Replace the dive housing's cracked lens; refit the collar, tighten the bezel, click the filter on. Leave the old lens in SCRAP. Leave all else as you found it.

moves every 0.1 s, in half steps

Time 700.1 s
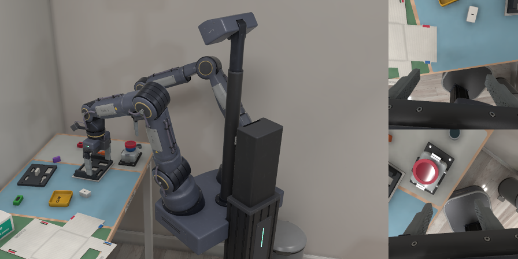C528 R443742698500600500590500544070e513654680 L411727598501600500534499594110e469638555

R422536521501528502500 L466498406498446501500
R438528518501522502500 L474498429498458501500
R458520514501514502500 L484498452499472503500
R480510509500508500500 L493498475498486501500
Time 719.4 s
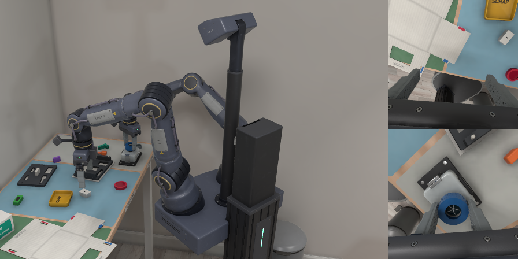C528 R427763702499600500421500561047e501678693 L405727581500600500501500600110e472638554

R507498501502392499500
R507498501502394499500
R505498502500392500500
R505498502500392500500e507520521
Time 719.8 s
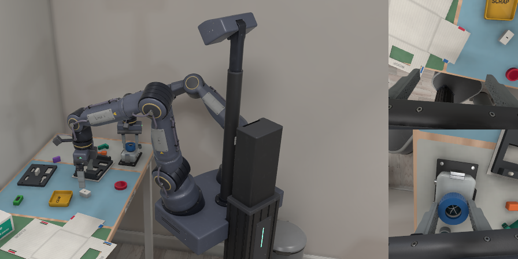C528 R427763702500600500401500483047e502681697 L405727581500600500501500600110e472638554

R505498502500396500500
R505498502500400500500
R505498502500414500500
R503498501500440500511
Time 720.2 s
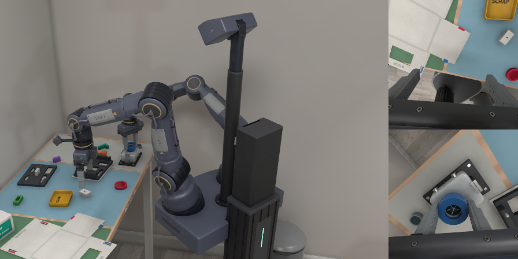C528 R427763702500600500437500422047e503684700 L405727581500600500501500600110e472638554

R503498501500462500500
R503498501500482500500
hold
hold
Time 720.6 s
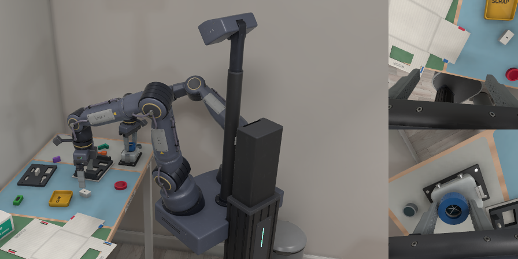C528 R427763702500600500452500412057e503684701 L405727581500600500501500600110e472638554

R504500498500500500500
R504500498
hold
hold
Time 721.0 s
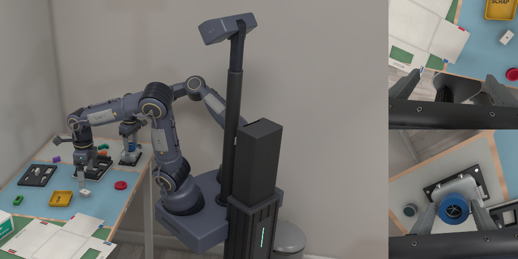C528 R427763702500600500452500412058e503684701 L405727581500600500501500600110e472638554

R502498499500526500500
R502498499500556500500
R502498499500580500500
R504498500500598500500
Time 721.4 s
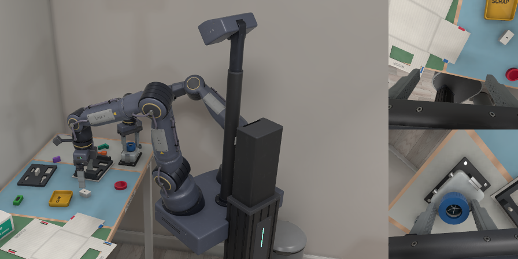C528 R427763702500600500418500443058e503683699 L405727581500600500501500600110e472638554

R504498498501606502500
R502498499500604500500
R502498499500608500500e495492489
R502498499500604500500
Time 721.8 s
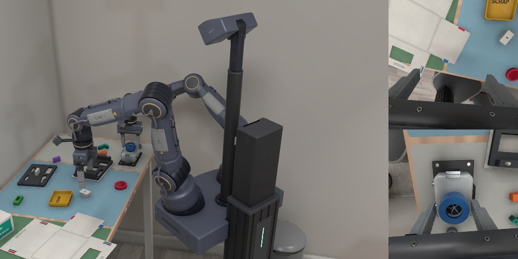C528 R427763702500600500402500519058e502680696 L405727581500600500501500600110e472638554

R503498501500604500500
R503498501500606500500
R502498499500606500500
R504498498500608500500
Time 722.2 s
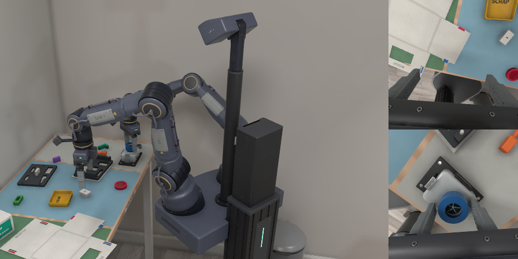C528 R427763702500600500446500584058e500677693 L405727581500600500501500600110e472638554

R504498498500604500500
R503498501500606500500
R502498499500604500500
R502498499500606500500
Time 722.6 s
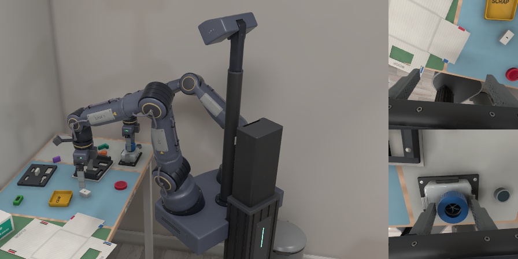C528 R427763702500600500522500597058e499675688 L405727581500600500501500600110e472638554

R502498499500608500500
R503498501501606502500
R504498500501606502500
R504498498500606500500
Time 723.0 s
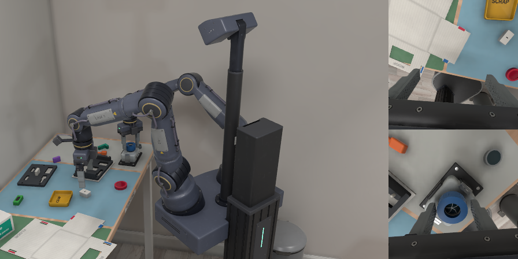C528 R427762702500600500586500552058e497673683 L405727581500600500501500600110e472638554

R502500499500608500500
R502500499500608500500
R503498501500606500500
R503498501500606500500
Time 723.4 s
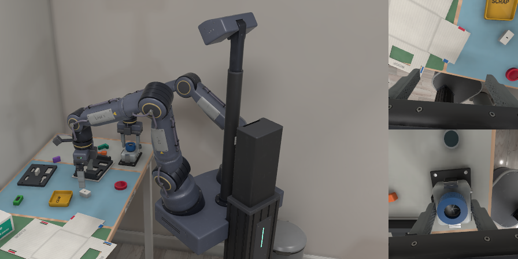C528 R427763702500600500597500474058e495672678 L405727581500600500501500600110e472638554

R502498499500606500500
R502498499500608500500e493500483
R504498498501606502500
R504500500501608502500
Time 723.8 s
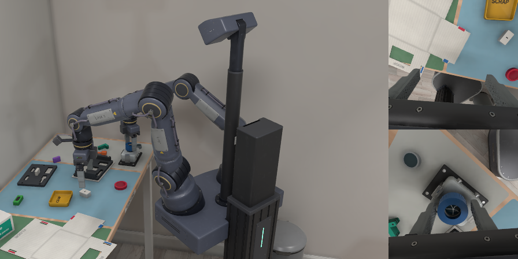C528 R427763702500600500548500413058e493671673 L405727581500600500501500600110e472637554

R502498499500606500500
R502498499500602500500
R503498501500586500500
R503500501500560500477
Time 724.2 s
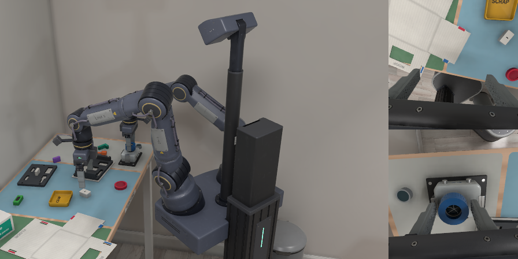C528 R427763702500600500481500402058e491672668 L405727581500600500501500600110e472637554

R502498499500536500500
R502498499500518500500
hold
hold
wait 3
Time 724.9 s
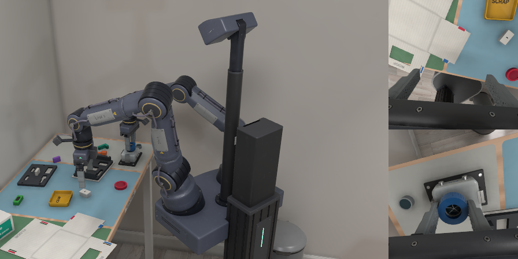C528 R427763702500600500469500405046e490673667 L405727581500600500501500600110e472637554

R504498500501474502500
R504498500501444502500
R504496500500418500500
R504496500500402500500
